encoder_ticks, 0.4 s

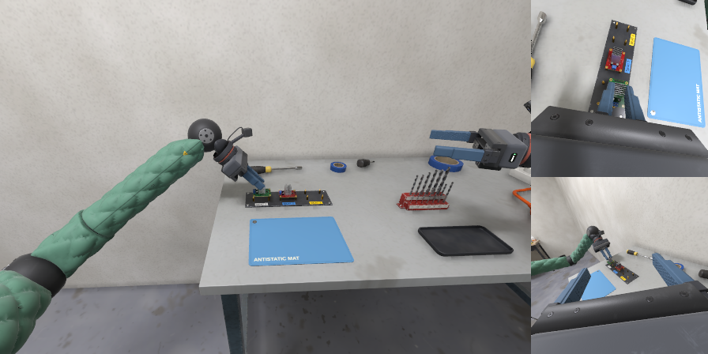R joints 10 50 32 126 -68 66 -23, 583 -449 238, 58 81 -7, 81 -58 0, 110. L joints 63 28 -50 107 -89 81 -24, 731 -57 70, -4 -69 -73, -100 6 0, 19. Torso joints 450. Camera 150 -13 416, 87 -9 -49, -11 -99 0
2161,2618,2415,3479,1277,2801,1786,110,2766,2362,1484,3262,1034,2973,1774,19,450

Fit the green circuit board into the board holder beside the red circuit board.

2161,2618,2416,3479,1277,2802,1786,110,2762,2360,1480,3240,1029,2968,1752,0,450
